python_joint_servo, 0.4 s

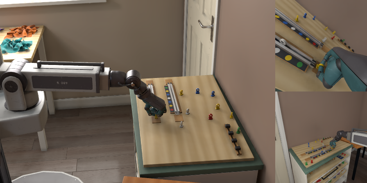R joints 18 87 21 1 -54 0, 622 -166 808, -7 3 -100, 95 -31 -7, 0, tips 18 41 103, 20 54 103, 7 32 69, -8 28 63, -17 31 55. Torso joints 543. Base. Camera 150 -1560 1793, 23 84 -50, 96 -29 -3
arm.servo_j([0.312, 1.517, 0.021, 0.011, -0.946, 0.001])
arm.gripper.move(0.000)
arm.move_thumb(0.018, 0.041, 0.103)
arm.move_index(0.020, 0.054, 0.103)
arm.move_middle(0.007, 0.032, 0.069)
arm.move_ring(-0.008, 0.028, 0.063)
arm.move_little(-0.017, 0.031, 0.055)
torso.move(0.543)
base.move(0.000, 0.000, 0.000)

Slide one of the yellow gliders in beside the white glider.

arm.servo_j([0.261, 1.512, 0.019, -0.018, -0.941, 0.063])
arm.move_thumb(0.019, 0.056, 0.092)
arm.move_index(0.023, 0.040, 0.091)
arm.move_middle(0.007, 0.033, 0.069)
arm.move_little(-0.017, 0.031, 0.056)
